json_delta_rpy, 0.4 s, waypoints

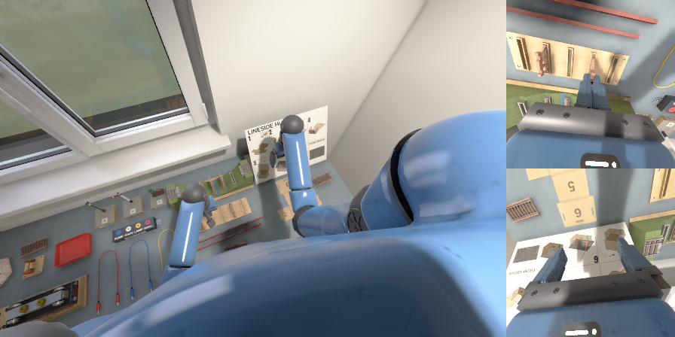R 460 -309 193, 0 0 -100, 0 100 0, 94. L 386 72 88, 0 0 -100, 0 100 0, 5. Base. Camera 92 -24 919, 45 -18 -87, -36 -93 0

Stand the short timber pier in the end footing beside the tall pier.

{"right": {"position": {"x": -0.1, "y": -0.1, "z": 0.1}}, "left": {"position": {"x": 34.2, "y": -38.2, "z": 75.0}, "rotation": {"roll": 0.0, "pitch": 0.1, "yaw": 0.0}, "grip": 0.00}, "base": {"forward": -0.1, "left": -0.1, "turn_left": 0.0}}
